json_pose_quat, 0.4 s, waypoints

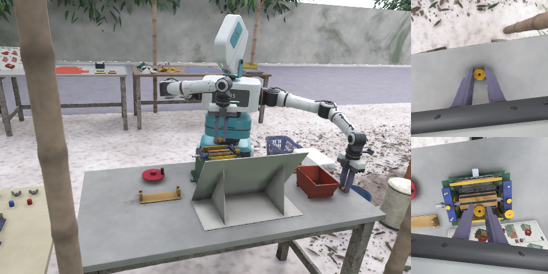R 457 -40 217, 0 0 -100, -10 99 0, 25. L 478 575 16, 0 0 -100, 93 36 0, 24. Base. Camera 1764 -42 748, -93 -5 -37, -7 100 5
{"right": {"position": [0.457, -0.040, 0.217], "rotation": [0.002, 0.051, -0.999, -0.002], "gripper": 0.025}, "left": {"position": [0.478, 0.575, 0.016], "rotation": [0.000, 0.565, 0.825, -0.001], "gripper": 0.024}, "base": [0.000, 0.000, 0.000]}

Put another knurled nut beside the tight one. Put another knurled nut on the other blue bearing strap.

{"right": {"position": [0.517, -0.100, 0.212], "rotation": [0.000, 0.241, -0.971, 0.000], "gripper": 0.000}, "left": {"rotation": [0.000, 0.565, 0.825, 0.000], "gripper": 0.001}}
